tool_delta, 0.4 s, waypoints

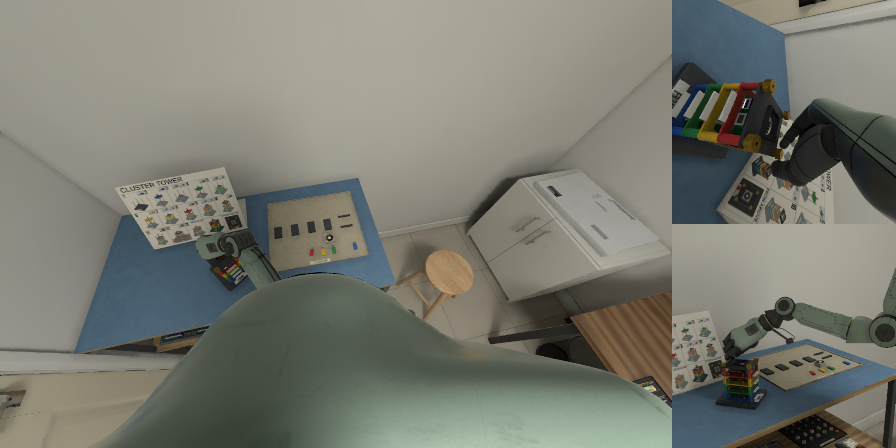R -461 785 406, -28 69 67, -92 0 -38, 12, tips 20 34 148, 21 78 151, 8 52 89, -13 48 79. Base. Camera 941, 0 85 53, 100 0 0

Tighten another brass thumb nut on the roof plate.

R500500500499500500494t500504500i501493499m500500500r500500499
